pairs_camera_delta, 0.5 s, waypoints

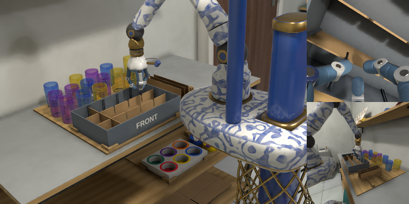R -62 -64 1712, 5 90 43, -72 33 -61, 19, tips 0 -18 145, 15 9 145, -15 9 145. Base. Camera 803, -5 -90 -43

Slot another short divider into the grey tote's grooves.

position x=+126 y=-65 z=+134 rotation rx=+0.2 ry=+0.2 rz=-0.2 grip=+2 thumb thumb_x=+0 thumb_y=+0 thumb_z=+1 index index_x=+1 index_y=+1 index_z=+1 middle middle_x=-1 middle_y=+1 middle_z=+1 | base forward=+0 left=+0 turn_left=+0.0
